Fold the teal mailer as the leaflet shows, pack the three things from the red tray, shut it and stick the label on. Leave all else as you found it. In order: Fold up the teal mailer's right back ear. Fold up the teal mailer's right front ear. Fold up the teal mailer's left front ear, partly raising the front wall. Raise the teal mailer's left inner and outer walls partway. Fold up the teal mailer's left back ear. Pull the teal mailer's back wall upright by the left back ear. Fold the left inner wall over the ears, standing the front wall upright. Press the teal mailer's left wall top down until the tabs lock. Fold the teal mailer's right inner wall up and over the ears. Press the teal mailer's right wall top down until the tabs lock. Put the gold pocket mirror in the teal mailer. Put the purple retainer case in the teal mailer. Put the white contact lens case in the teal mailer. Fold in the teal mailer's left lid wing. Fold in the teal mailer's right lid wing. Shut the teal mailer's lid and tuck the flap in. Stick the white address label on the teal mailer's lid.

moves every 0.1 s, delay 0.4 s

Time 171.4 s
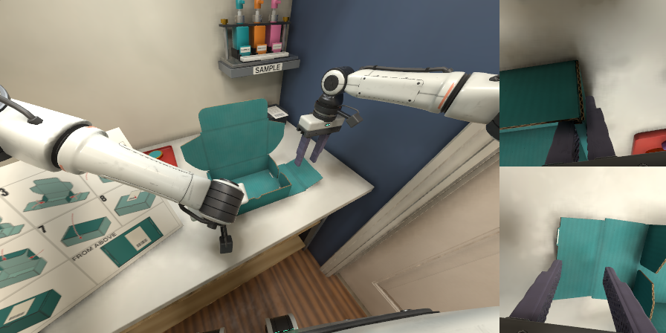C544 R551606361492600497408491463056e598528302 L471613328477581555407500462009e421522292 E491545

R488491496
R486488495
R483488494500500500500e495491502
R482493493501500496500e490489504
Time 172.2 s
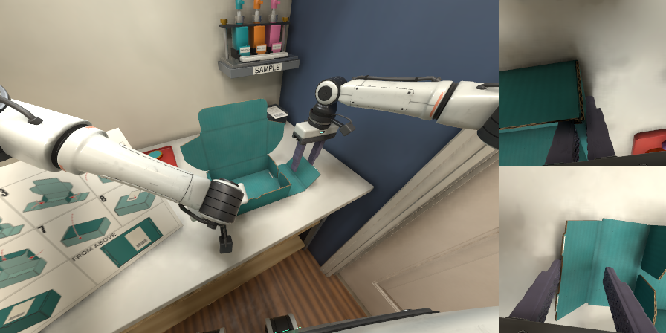C544 R544607359495600499407495463057e595527304 L471614328477581555407500462009e421522292 E491545

R499501500499500500460
R499501500499500500460
R499501500500500500460
R499501500500500501460
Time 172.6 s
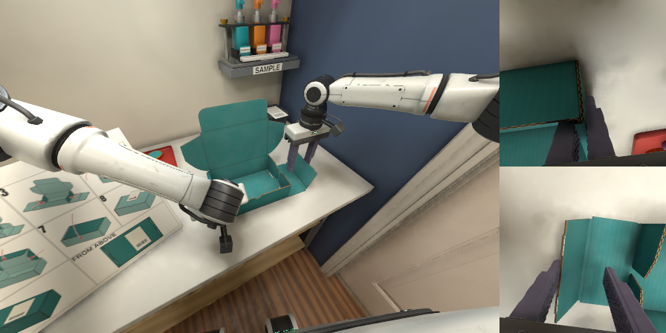C544 R541607358500600501407500463057e593526304 L471614328477581555407500462009e421522292 E491545

R500501501500500501473
R500501501500500500500
R499500501
R498494500
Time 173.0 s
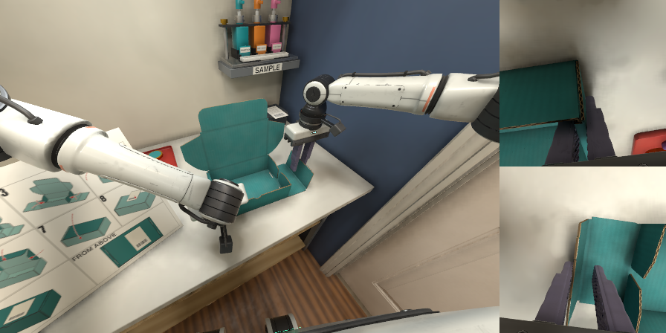C544 R541607358500600500407500463015e593526305 L471614328477581555407500462009e421522292 E491545

R497487500
R494480498
R490476497
R484474494
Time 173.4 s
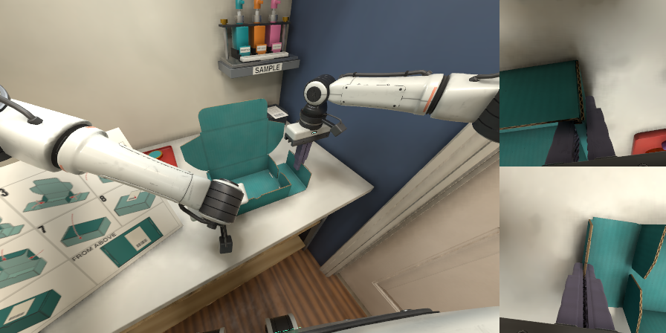C544 R541606358500600501407500462002e593525304 L471614328477581555407500462009e421522292 E491545

R478475492
R473480490e486487503
R472486490
R482493494
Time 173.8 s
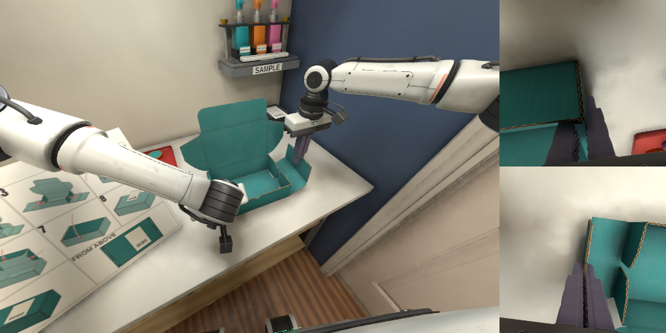C544 R537596356500600501407501462002e591521304 L471614328477581555407500462009e421522292 E491545

hold
R499500501
hold
R499500501499501501512
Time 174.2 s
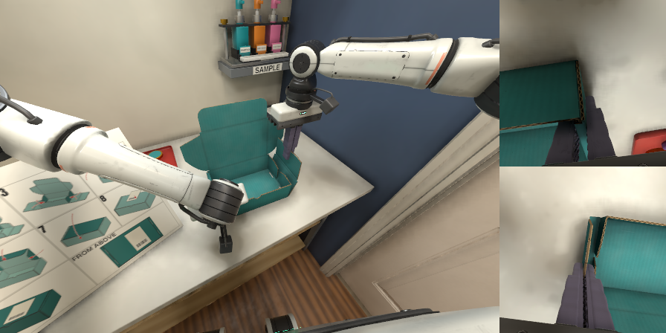C544 R528589352501600501407501462002e586517305 L472614328478581555407500462009e421522292 E491545

hold
hold
hold
hold
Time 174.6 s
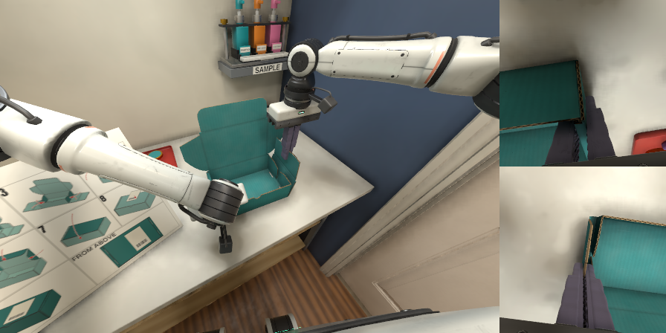C544 R527589352500600501407500462002e586517305 L471614328478581555407500462009e421522292 E491545

hold
hold
hold
R503498502
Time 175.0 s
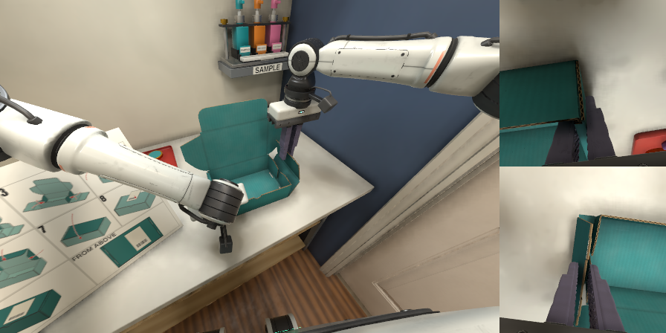C544 R527589352499600500407500463014e586517305 L471614328478581555407500462009e421522292 E491545

R520487508
R538478514500499500486
R547489517499499502500e523500489
R547508517499500503500e523508491
R541528514498500503500e520516493
R531540510498500504500
